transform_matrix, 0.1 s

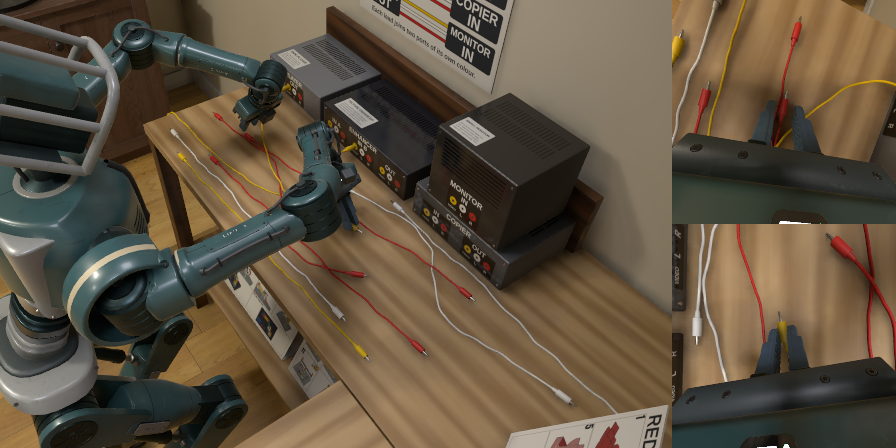R 544 -153 24, 10 -49 -87, -98 -20 0, 11. L 528 239 58, -7 49 -87, 99 14 0, 22. Base. Camera -39 -844 993, 42 53 -73, 80 -60 2
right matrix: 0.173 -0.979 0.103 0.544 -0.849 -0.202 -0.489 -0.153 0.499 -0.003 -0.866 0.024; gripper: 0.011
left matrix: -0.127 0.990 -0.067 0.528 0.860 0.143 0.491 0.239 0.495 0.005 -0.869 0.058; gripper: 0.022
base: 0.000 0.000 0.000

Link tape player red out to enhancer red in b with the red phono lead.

right matrix: 0.136 -0.987 0.082 0.540 -0.856 -0.159 -0.493 -0.192 0.499 -0.003 -0.866 0.033; gripper: 0.000
left matrix: -0.127 0.990 -0.067 0.528 0.859 0.143 0.491 0.239 0.495 0.005 -0.869 0.059
